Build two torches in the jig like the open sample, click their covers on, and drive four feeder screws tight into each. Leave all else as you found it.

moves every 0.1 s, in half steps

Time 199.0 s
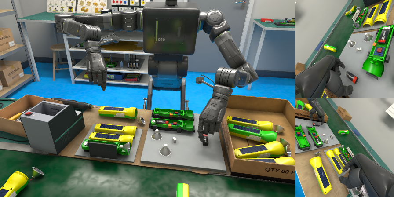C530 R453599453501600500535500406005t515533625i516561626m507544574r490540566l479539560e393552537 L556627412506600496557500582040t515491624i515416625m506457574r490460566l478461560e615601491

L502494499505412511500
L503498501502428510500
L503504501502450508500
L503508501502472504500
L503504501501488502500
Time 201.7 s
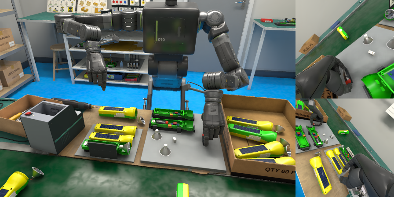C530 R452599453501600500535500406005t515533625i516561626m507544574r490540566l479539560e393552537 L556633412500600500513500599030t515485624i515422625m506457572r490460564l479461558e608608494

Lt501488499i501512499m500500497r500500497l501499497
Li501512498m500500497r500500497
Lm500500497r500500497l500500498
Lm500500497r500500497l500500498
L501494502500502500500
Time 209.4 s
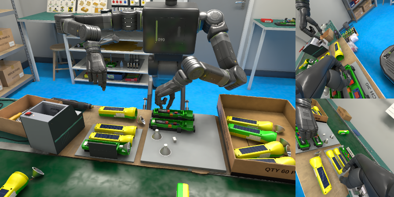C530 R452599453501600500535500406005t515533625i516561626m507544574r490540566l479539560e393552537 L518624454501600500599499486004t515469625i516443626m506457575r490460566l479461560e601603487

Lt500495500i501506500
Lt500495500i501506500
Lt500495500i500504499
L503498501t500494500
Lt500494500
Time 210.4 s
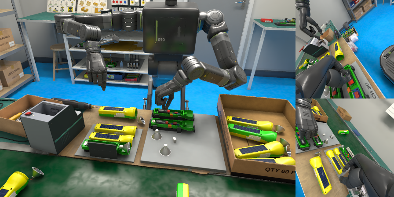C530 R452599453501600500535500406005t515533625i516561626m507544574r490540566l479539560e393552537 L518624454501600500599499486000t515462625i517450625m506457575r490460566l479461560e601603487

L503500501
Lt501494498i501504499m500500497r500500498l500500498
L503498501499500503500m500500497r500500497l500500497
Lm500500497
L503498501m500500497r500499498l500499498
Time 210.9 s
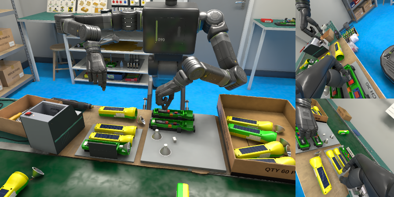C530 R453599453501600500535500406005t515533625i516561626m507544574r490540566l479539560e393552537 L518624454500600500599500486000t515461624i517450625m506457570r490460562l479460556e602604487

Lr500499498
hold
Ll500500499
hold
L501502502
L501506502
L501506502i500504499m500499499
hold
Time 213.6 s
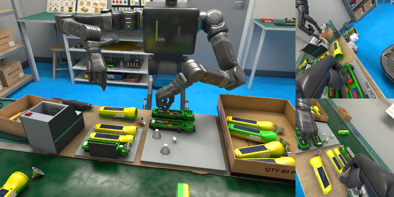C530 R452599454501600500535500406005t515533625i516561626m507544574r490540566l479539560e393552537 L518627454500600499599500486000t513460622i517453623m506457566r490459559l479460554e602605488

Lt505474488i505521488l500499498
Li505522488m500499498r500499498l500499498
L503512501t503502502i500495502m500500510r500502508l501502507
L503514501t503500502m500500510r500502509
L503516501t503499502
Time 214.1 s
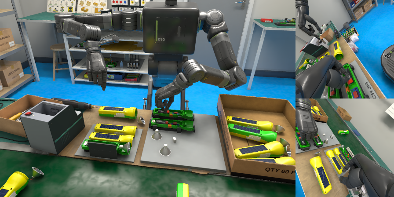C530 R452599454501600500535500406005t515533625i516561626m507544574r490540566l479539560e393552537 L518627454499600499599501486000t512460624i518450625m506457573r490460565l479461559e602605488

Lt502497501i499498501l500500502
Lt503494498i500505498
Lt504483493i503517493m500500497r500500497l500500498
Lt506473487i505528486
Lt506472487m500500497r500500497l501500497
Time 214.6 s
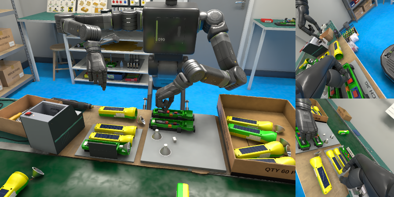C530 R453599454500600500535500406005t515533625i516561626m507544574r490540566l479539560e393552537 L518627454499600499599500486000t512459624i517452625m506456572r490460563l479461558e602604488

Li505526486m500500497r500500497l501499497
Lm500500497r500500497
Lt506478491i503519490m500500497r500500497l500500498
L501500497m500500497r500499497l500500498
L502498499t507473488i504523487m500500497l500500498
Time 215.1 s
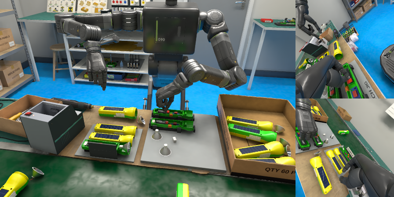C530 R452599454501600500535500406005t515533625i516561626m507544574r490540566l479539560e393552537 L518627454500600500599500486000t511458623i518452624m506456567r490459559l479460554e602604488

L500496500t507472487i504525486m500500497r500499498l500499498
Lt508473488m500500497r500499498
Lm500499498l500499499
L504498503t509483492i503513492m500499498r500499499l500499499
Lr500499499l500499499
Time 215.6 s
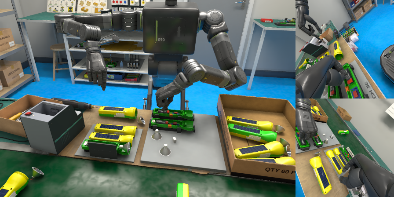C530 R452599454501600500535500406005t515533625i516561626m507544574r490540566l479539560e393552537 L518627454500600500599500486000t509448620i519462620m506455564r490458557l478459552e602604488

hold
hold
L502482495500498500500t508485493i502511493
L506466484500496500500t507497498i500500499m500500502r500501502l501501502
L511460453500490500500t506514504i498482503m500502507r500502507l501501503
L518468421500484500500t505522506i497474504m500501507r500502508l500502505
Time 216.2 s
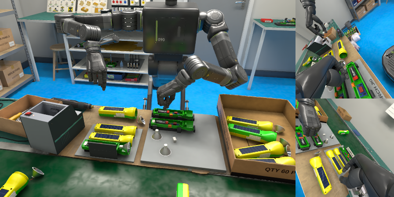C530 R452599454501600500535500406005t515533625i516561626m507544574r490540566l479539560e393552537 L520621447500600500600500491000t508450620i519460618m506456568r490459561l479459554e601602485

L521482399500480500500r500501506l500501503
L522492397500478500500t505519505i498478506m500500505r500499503
L522498397498476501500t502507501m500501504r500500502l500500502
L523502399498476501500t501502500
L519514409498480501500m500500501
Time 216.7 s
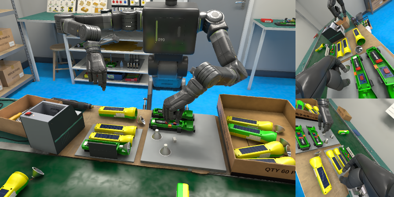C530 R453599453500600500535500406005t515533625i516561626m507544574r490540566l479539560e393552537 L525620421500600501599500511010t514471625i517435625m506457574r490460566l478460558e597593479

L516526426497486499500i499500500l500500502
L511536453497490499500l501501502
L508536479
L503524496t501500499i499500500
hold
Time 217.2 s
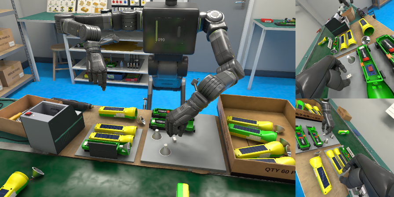C530 R453599453501600500535500406005t515533625i516561626m507544574r490540566l479539560e393552537 L527628412500600500599500516010t514471625i516435625m506457574r490460566l479461560e592592477

hold
hold
hold
hold
hold
hold
L501498502
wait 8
L501510502501498502500
L501520502
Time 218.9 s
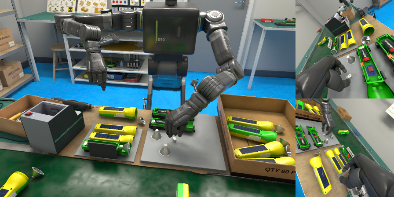C530 R452599453501600500535500406005t515533625i516561626m507544574r490540566l479539560e393552537 L526629412499600500599501517010t515471624i515435625m506457574r490460566l479461560e592592477

L503524501502498499500
L503516501
L501508502500500500500
hold
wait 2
L504498500t500495500i500501500
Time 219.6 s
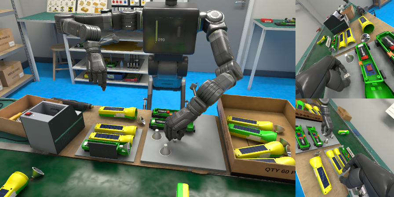C530 R452599453501600500535500406005t515533625i516561626m507544574r490540566l479539560e393552537 L526632412500600500598500517010t515471624i515435625m506457574r490460566l479461560e591593478

hold
Lt500495500
Lt500496500i500501500
Lt500496500
Lt500496500i500499500
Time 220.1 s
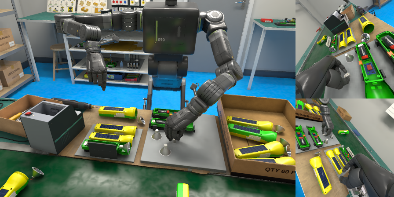C530 R452599453501600500535500406005t515533625i516561626m507544574r490540566l479539560e393552537 L526633412500600500598500517003t515464624i515436625m506457574r490460566l479461560e591593478

Lt500496500i499496500
Lt500496500
Lt500496500i500497500
Lt500498499i500500499
Lt501495498i501506498m500500498r500500498l500499498
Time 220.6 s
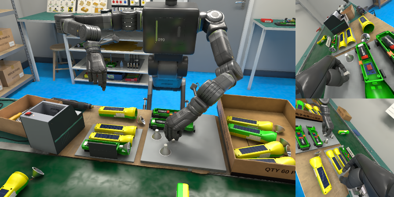C530 R452599453501600500535500406005t515533625i516561626m507544574r490540566l479539560e393552537 L526633412500600500598500517000t515458624i515432624m506456574r490460566l479461560e591593478

Lt500498500i499500500m499500500r499500500l500499500
Lt500502501i500495501
Lt500497499i500499500m500501500r500499500
Lt501492497i501506499m501500497r500500497l500500497
L501480502l501500497
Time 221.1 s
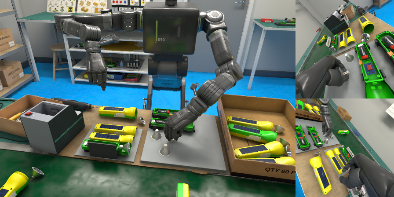C530 R452599453501600500535500406005t515533625i516561626m507544574r490540566l479539560e393552537 L526633412500600500598500517000t516456623i516433624m506457573r490459565l479460559e591593478

L501460506498502501500m500500497r500500497
L490440531494508501500t500495498m500500497r500500497l501499498
L476436566490514498500m500500497l500500498
L464450597488520497500m500500497r500500497l500500498
L460474612486524498500m500500497r500499497l500500498
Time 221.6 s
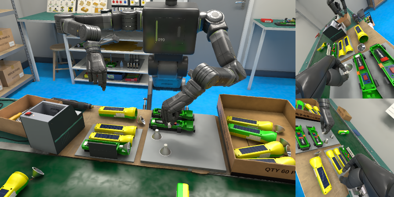C530 R453599453501600500535500406005t515533625i516561626m507544574r490540566l479539560e393552537 L522620423501600494600500509000t515455623i516433624m507456568r490460560l479460555e596594479

L459492619485526501500
L459500619483524501500m500500497r500499497l500499498
L460502612486522502500
L463504601489518501500
L474514572494512501500m500499498r500499499l500499499
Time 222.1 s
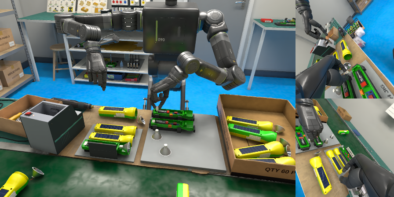C530 R452599454501600500535500406005t515533625i516561626m507544574r490540566l479539560e393552537 L511620450498598481599500489000t515455623i516433624m507456564r490459557l478459552e599603486

L485524543
L495520518
Lm500499500r499499499
hold
L503498501
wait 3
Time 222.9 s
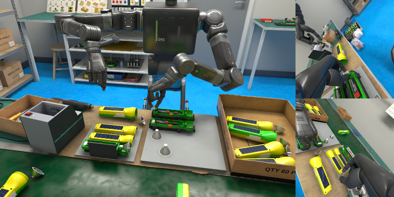C530 R452599453501600500535500406005t515533625i516561626m507544574r490540566l479539560e393552537 L509624456497598480599500487000t515455623i516433624m507455563r489457556l478458551e599606489

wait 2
L504498500
L508498498503500501500
L513498499505500502500
L514498498507498501500
L511500499505498502500
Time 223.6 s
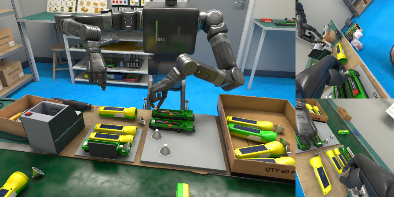C530 R453599453501600500535500406005t515533625i516561626m507544574r490540566l479539560e393552537 L511624455497599484599501488000t515455623i516433624m507455563r489457556l478458551e600606489

L504502500
L501506502
L501508502
L502506504504500498500
L502502504508500498500
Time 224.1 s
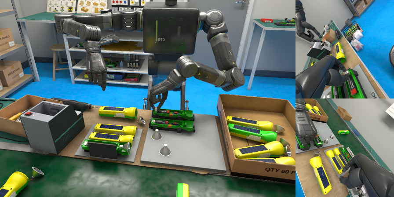C530 R452599453501600500535500406005t515533625i516561626m507544574r490540566l479539560e393552537 L511626456497599486599502488000t515455623i516433624m507455563r489457556l478458551e600607490

L500498500514500498500
L500498496522500499500
L501500493525500497500
L501500493522500496500
L501500497514500498500t501496499i501506499
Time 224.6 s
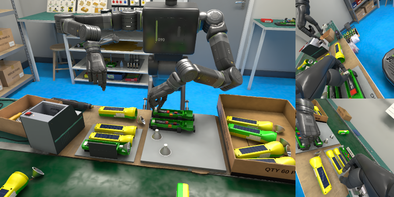C530 R452599453501600500535500406005t515533625i516561626m507544574r490540566l479539560e393552537 L511626455499600504599501488000t515455623i516433624m507455563r489457556l478458551e596605487

hold
hold
hold
Lt501503500i500498500
Lt501502500i499498500
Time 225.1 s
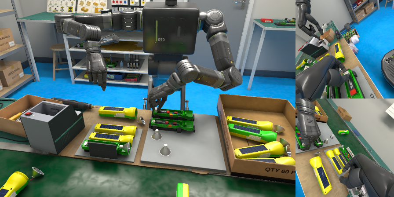C530 R453599453501600500535500406005t515533625i516561626m507544574r490540566l479539560e393552537 L511626455499600505599501488000t516457624i516433625m507455563r489457556l478458551e596604487

Lt502502500
Lt500503500i499498499
Lt499504500i501497500
Lt498504500
Lt498505501
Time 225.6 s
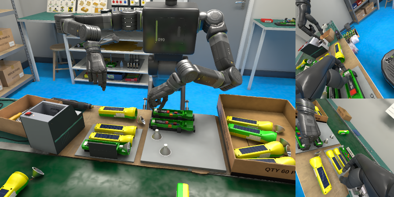C530 R452599453501600500535500406005t515533625i516561626m507544574r490540566l479539560e393552537 L511626455499600505599501488005t515462624i516430624m507455563r489457556l478458551e596604487

Lt499504501i501499501
hold
Li501500500
hold
Li501500500
hold
L503494501t500512500i497501501m500502511r501502510l501503508
L503490501
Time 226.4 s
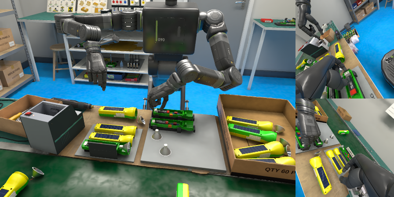C530 R452599453501600500535500406005t515533625i516561626m507544574r490540566l479539560e393552537 L511626455499600505599501488013t515471625i516429626m507457569r490459561l478460555e596604486

L503484501i498501500
L501480502
L501482502l500500501
L501488502
Lm500500501
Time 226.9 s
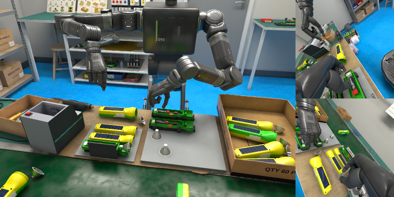C530 R452599453501600500535500406005t515533625i516561626m507544574r490540566l479539560e393552537 L511623455499600505599501488019t515477625i515430625m507457574r490459566l479461560e596603485

hold
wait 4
Le511486490
Le526468479
Le536452472
Le535446470
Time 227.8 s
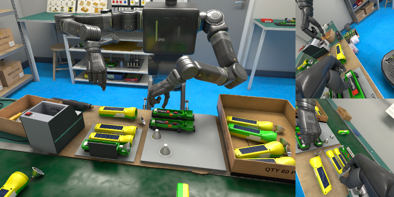C530 R452599453501600500535500406005t515533625i516561626m507544574r490540566l479539560e393552537 L511623455499600505599501488019t515477625i515430625m507457574r490459566l479461560e600598482

Le531442472
Le528442474
Le524440476
L501498502498494501500t500497500i500502500e522450481
L501494502492484502500t501492499i501507499m500500498r500500499l500500498e522470494
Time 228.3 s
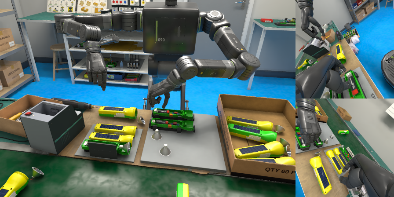C530 R452599453501600500535500406005t515533625i516561626m507544574r490540566l479539560e393552537 L511623455499600504599501490018t515477625i515430625m507457574r490459566l479461560e607583476

L501494506482466500500t500497500i500502500m500499500r499500500l501500500
L500496509471446496500t500501500
L496500511465432492500r500500501l500500501
L493498508462424489500
L489498505462418485500
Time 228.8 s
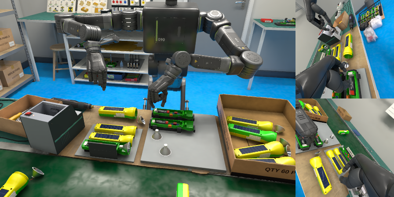C530 R453599454500600500535500406005t515533625i516561626m507544574r490540566l479539560e393552537 L511623456508598482593499536015t515475624i515432625m507456574r490460566l479461560e608583476

L490498502464418479500
L490500502466418474500
L490502502470418470500
L488502503478422466500e352482494
L488502503485432467500e360404475
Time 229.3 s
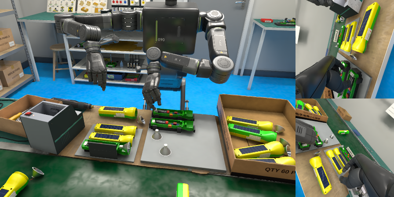C530 R452599453500600500535500406005t515533625i516561626m507544574r490540566l479539560e393552537 L509623456546586475548500588016t515475624i515432625m507456574r490459566l478461560e577587474

L493500499488442470500e374358475
L502500495492454477500e404388494
L502506499495466485500e434444509
L501508502
L501502502501494497500
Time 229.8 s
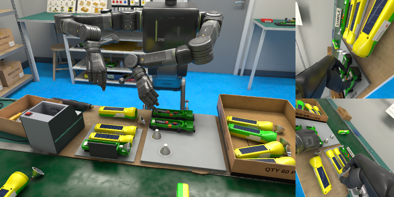C530 R452599454501600500535500406005t515533625i516561626m507544574r490540566l479539560e393552536 L509624456566574490514501599016t515475624i515432625m507456574r490459566l478461560e555566472

hold
L501498502
hold
hold
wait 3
L503504501
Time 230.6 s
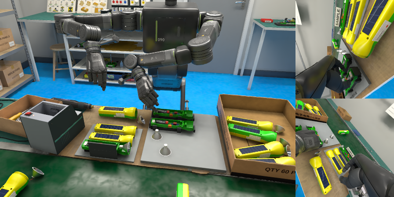C530 R452599453501600500535500406005t515533625i516561626m507544574r490540566l479539560e393552537 L509624455567574491514500599016t515475624i515432625m507456574r490459566l478461560e555566472

L503510501499500503500
L503512501
L503508501
L501504502
hold
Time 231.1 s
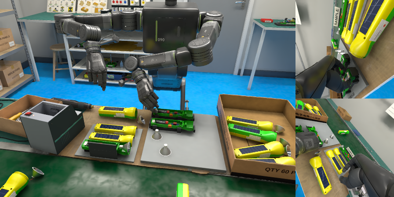C530 R452599453501600500535500406005t515533625i516561626m507544574r490540566l479539560e393552536 L509627455566575491514500599016t515475624i515432625m507456574r490459566l478461560e555567473

L501500502
hold
hold
hold
Lt500495500i500505500
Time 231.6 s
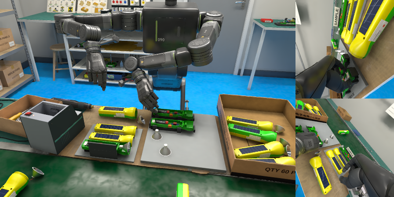C530 R452599453501600500535500406005t515533625i516561626m507544574r490540566l479539560e393552536 L509627455566575491514500599016t515475624i515432625m507456574r490459566l478461560e555567473

Lt500494500
Lt500494500i500505500
Lt500495500i500501500
Lt500498499i500504499
Lt501494498i501508498m500500498r500500498l501500498
Lt501493498i501509498m500500497r500500497
Lm500500497l501500497
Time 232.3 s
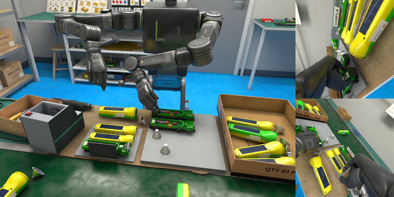C530 R452599453501600500535500406005t515533625i516561626m507544574r490540566l479539560e393552536 L509627455566575491514500599010t515470624i515435626m507456572r490460564l479461558e555567473

Lm500500497r500500497
Lm500500497r500500497l500500497
Lm500500497r500500497
hold
Lm500500497r500499497l500499498
hold
Lm500500497
Lr499499499l500499499
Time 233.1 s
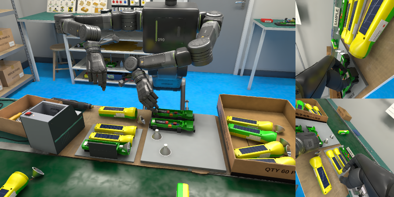C530 R452599453501600500535500406005t515533625i516561626m507544574r490540566l479539560e393552536 L509627455566575491514500599010t515470625i515435626m507456565r490459558l479460553e555567473

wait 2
Lt501493498
Lt501497499i501505498m499500502r500500502l500500502
Lt500502500i500499499m499501507r500501506l501501505
Lt500504500i500497499m500501505r500500505l500501504
Lt500504500i500497500m500500503r500500502
Lm500500502r500500502l500500502
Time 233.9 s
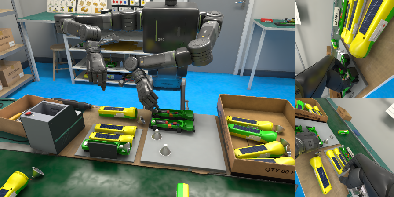C530 R452599453501600500535500406005t515533625i516561626m507544574r490540566l479539560e393552537 L509627455566575491514500599014t515473624i515433625m506457570r490459563l478460557e555567473

Lm500500502
L503496501m500500502r500500502
L501496502499500494500m500500502r500500502l501500501
L499498503498500481500m500500502e462486513
L497502504496502473500r500501501e447478518
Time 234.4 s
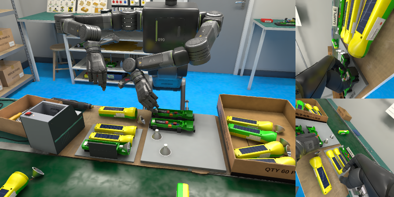C530 R453599453500600500535500406005t515533625i516561626m507544574r490540566l479539560e393552537 L509627456572569490514500599015t515474624i515432625m506457573r490459566l479460559e552567474

L498500501498500481500l500501501
L500498500499500494500
hold
hold
hold
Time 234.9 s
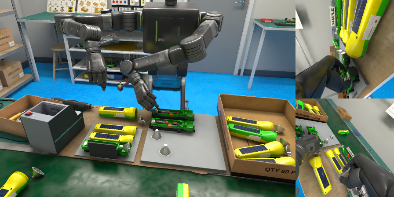C530 R453599453500600500535500406005t515533625i516561626m507544574r490540566l479539560e393552536 L508627455576565489514500599015t515474624i515432625m507457574r490460566l478461560e548565475

hold
Lt501498500i500502500
Lt500495500i500505500
Li500505500
Lt500496500i500505500
Lt500496500i500505500
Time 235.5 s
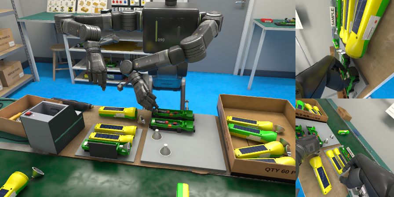C530 R452599453501600500535500406005t515533625i516561626m507544574r490540566l479539560e393552536 L508627455576565489514500599008t515470624i515437626m507457574r490460566l478461560e548565475

Lt500496500i500506500
Lt500499499i500503499
Lt501495498i501506497m500500499r500500498l501499498
Lt501494498i501506498m500500497r500500497
Lt501493498r500500497l501500497
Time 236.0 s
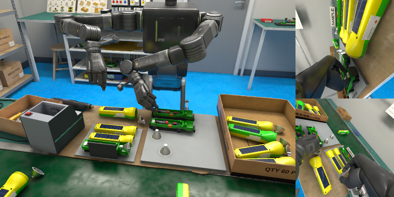C530 R452599453501600500535500406005t515533625i516561626m507544574r490540566l479539560e393552536 L508627455576565489514500599006t515469624i516439625m507457573r490460564l479460558e548565475

Li501506499m500500497r500500497l500500497
Lm500500497r500500497
Lt501494499m500500497r500500497l500500498
Lm500500497r500499497l500499498
hold
Lm500499498l500499498
hold
L504498503m500499498r500499499
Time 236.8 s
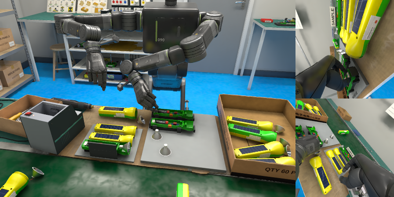C530 R452599453501600500535500406005t515533625i516561626m507544574r490540566l479539560e393552536 L508627455576565489514500599006t515468624i516439626m507456566r490459559l478459553e548565475

L505496502500500504500
L507494501502500514500e526506490
L509492500503500525500e545516483
L509494500504500531500t501496499m500501500e558526482
L509496500505500535500t501497499i501506498e561532485
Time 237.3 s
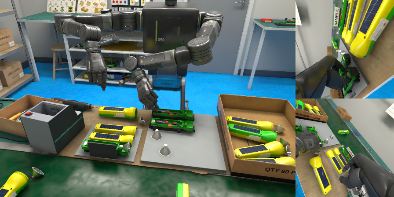C530 R453599453501600500535500406005t515533625i516561626m507544574r490540566l479539560e394552536 L509626455565575491514500599001t515464623i516441625m507455565r490458558l478459553e556567472

L509496500505500535500t501496499e564536490
L507496501505500529500i501506498e553534495
L505498502501500517500
Lm500499500
Lr500499499
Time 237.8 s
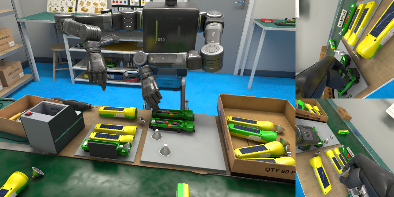C530 R453599453501600500535500406005t515533625i516561626m507544574r490540566l479539560e393552537 L510626455549587493514500599000t515462623i516443625m507456565r490458558l478459553e567573470

hold
hold
hold
hold
hold
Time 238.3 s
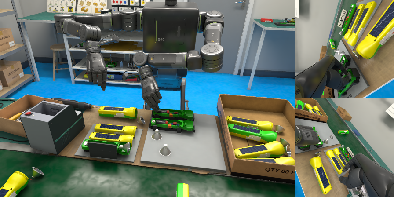C530 R452599453501600500535500406005t515533625i516561626m507544574r490540566l479539560e393552537 L510626455549587493514500599000t515462623i516443625m507455565r490457557l478459552e567573470

L504498503502498508500
L507498501503496516500e522496494
L510498502503494521500e527486492
L510498502502496519500e525488493
L507500501501498513500
